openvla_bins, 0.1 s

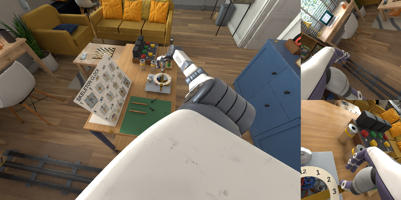R 84 -261 956, 0 58 82, -64 -63 44, 28, tips 21 22 125, 24 65 125, 6 65 125, -10 41 66, -22 39 60. L -477 48 266, 0 57 82, 78 51 -36, 96, tips 15 12 123, 21 -106 124, 4 -106 125, -13 -107 122, -28 -104 102. Base. Head -52 55. Camera 738, 0 -58 -82

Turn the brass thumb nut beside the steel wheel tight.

130 125 129 128 128 128 53 127 129 128 128 128 128 128 128 128 128 128 128 128 128 128 128 128 128 128 128 128 255 128 128 128 128 128 128 128 128 128 128 128 128 128 128 128 128 128 128 128 128
